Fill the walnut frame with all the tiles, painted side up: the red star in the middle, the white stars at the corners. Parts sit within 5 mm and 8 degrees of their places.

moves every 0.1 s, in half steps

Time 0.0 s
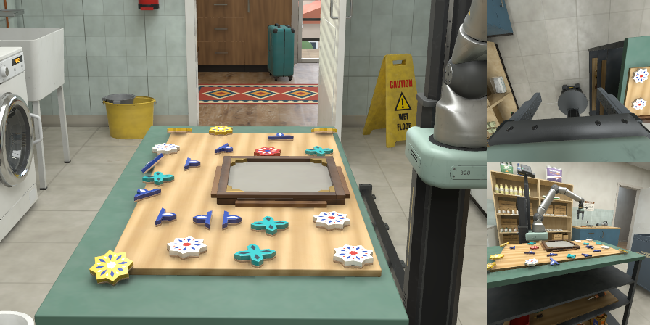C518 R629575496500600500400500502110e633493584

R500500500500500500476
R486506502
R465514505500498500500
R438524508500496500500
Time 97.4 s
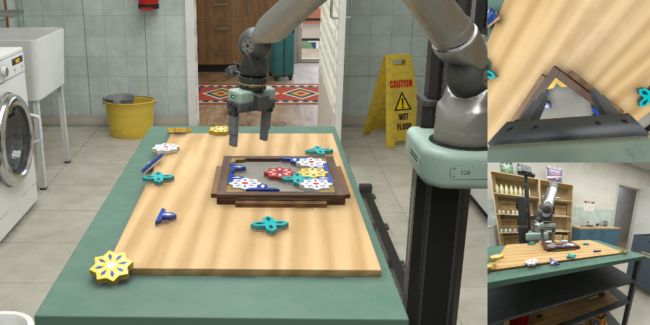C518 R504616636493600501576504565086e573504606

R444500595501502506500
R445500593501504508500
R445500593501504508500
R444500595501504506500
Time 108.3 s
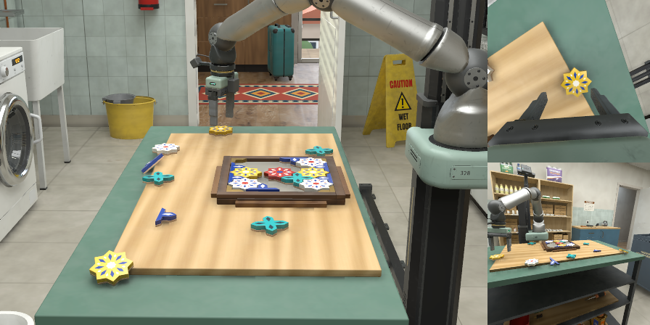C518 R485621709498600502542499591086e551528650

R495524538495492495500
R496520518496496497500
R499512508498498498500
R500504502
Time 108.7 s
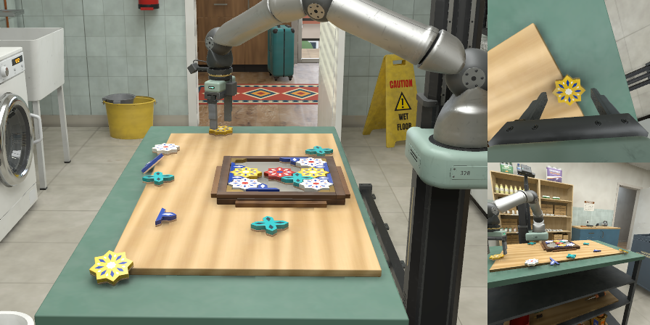C518 R485625713501600500538500592086e549535657

R500502500
hold
hold
R500506500
R500512500
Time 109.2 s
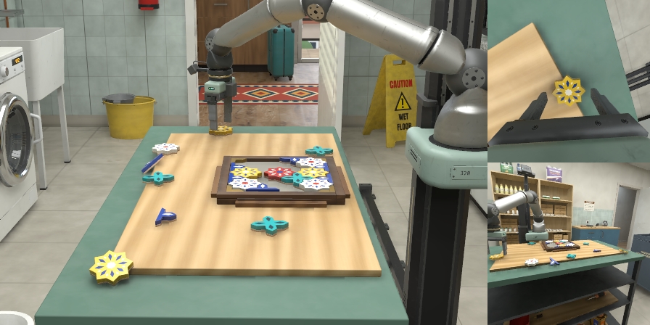C518 R485626713500600500539500592086e548535657

R500516500
R500516500
R500512500
R500508500
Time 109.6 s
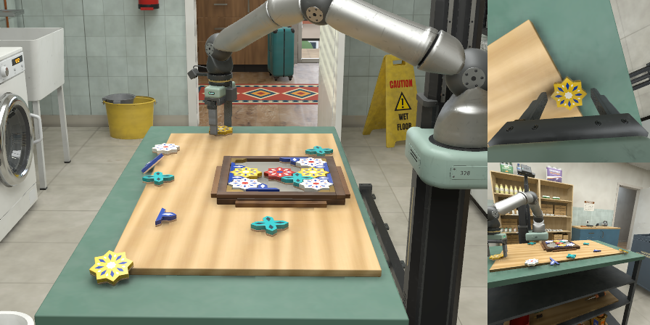C518 R485629713500600500539500592086e548537657

hold
hold
R500500500500500500460
R500500500500500500460
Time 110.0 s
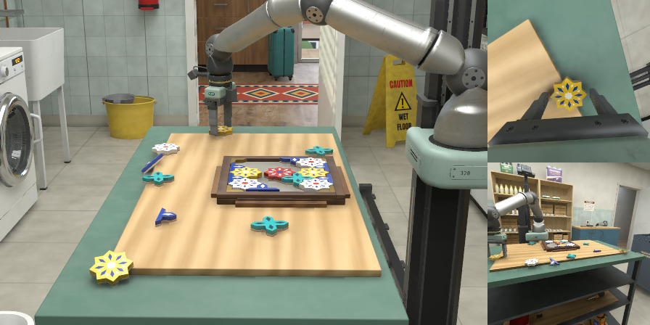C518 R485629713500600500539500592072e548537657

R500500500500500500460
R500500500500500500490
R500496498500500500490
R501480496500498500490
R503464492500496500500
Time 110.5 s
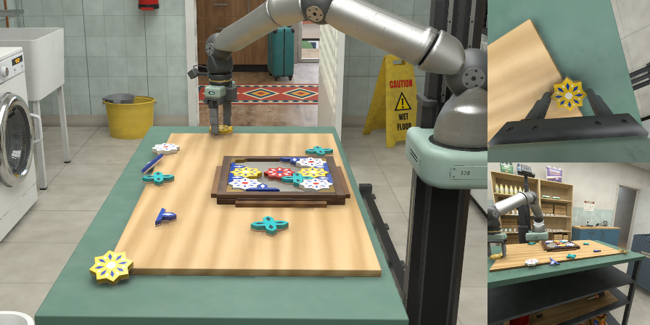C518 R485628712500600500538500592072e548536657

R512458471500484500500
R522462446500472500500
R531472422500468500500
R539486407500466500500
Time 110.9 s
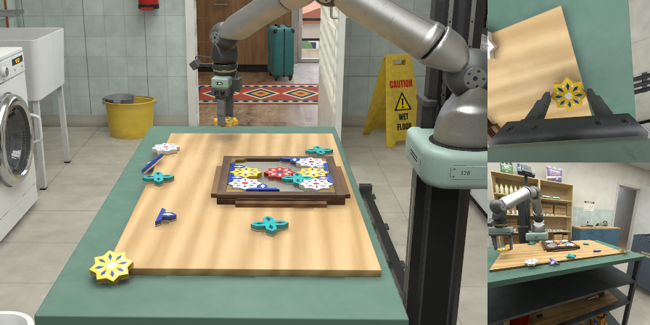C518 R490620701500600500521500598072e553524649

R542494399500466500500e533438434
R542498399500466498500
R542500399500466498500
R542500399500468500500
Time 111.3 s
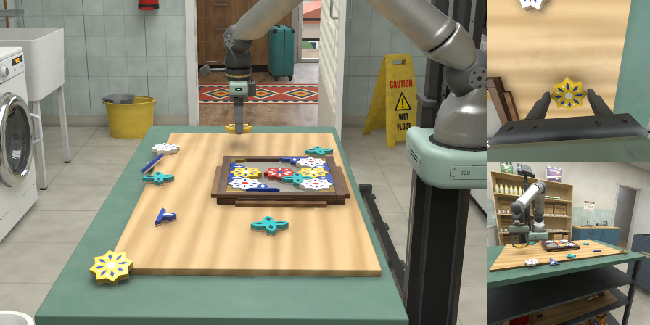C518 R499619679500600500494500600072e561511636

R542498399500468500500
R542498399498466498500
R542500399498466498500
R540500399500468500500
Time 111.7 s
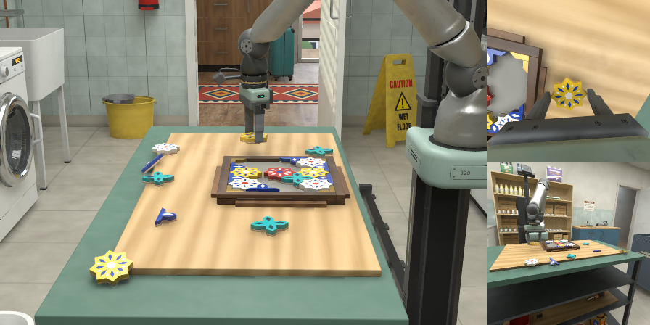C518 R509619656500600500469500595072e571502627

R540498399500468500500
R542500401500466500500
R537502410500466500500
R531502424498468500500
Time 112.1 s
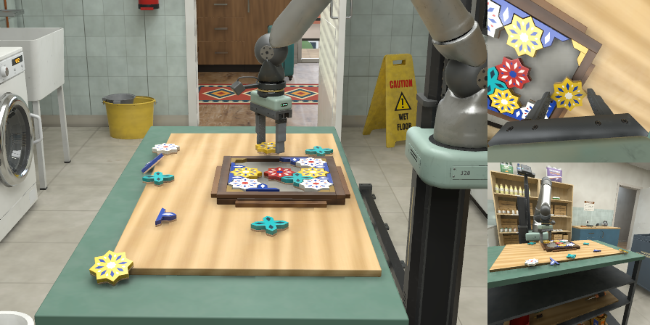C518 R517620637500600501448499586072e580496619

R522504446498472498500
R515506466500476500500
R509506481500486500500
R503504492500494500500
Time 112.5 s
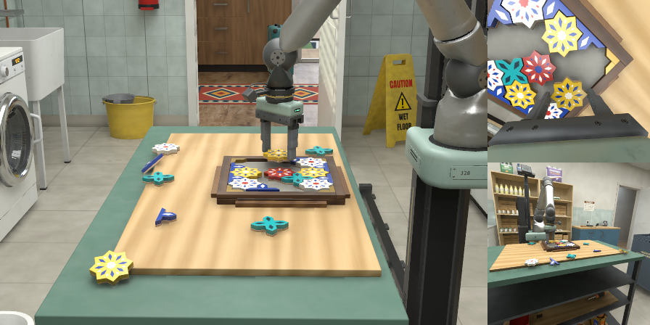C518 R522621626500600500432500573072e582495617

hold
hold
hold
R500502500
R500506500500502500500
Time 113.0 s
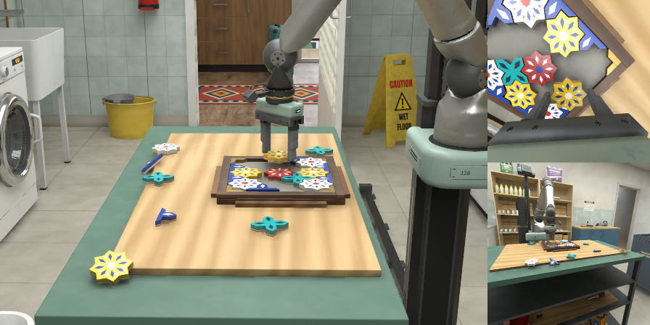C518 R522621625500600500431500572072e582495617

R498508498
R498508498
R500508500
R500508500
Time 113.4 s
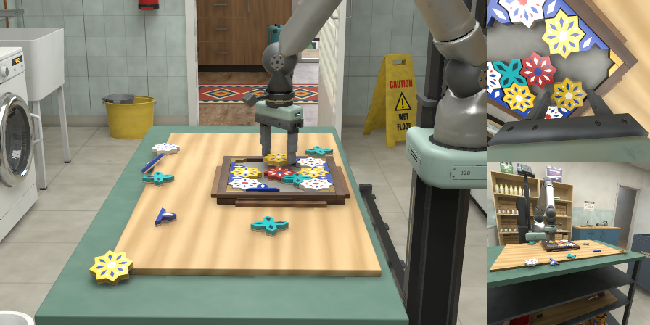C518 R522623625500600500432500573072e580496617

R500508500
R500506500
R500506500
R500504500
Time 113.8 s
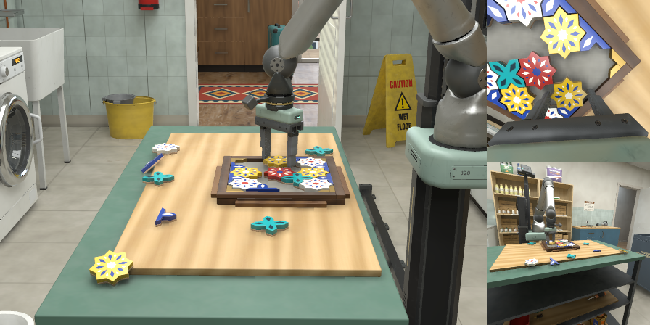C518 R522625625500600500432500573072e579497617

R500502500500500500510
R502500500500500500509
hold
R500500500
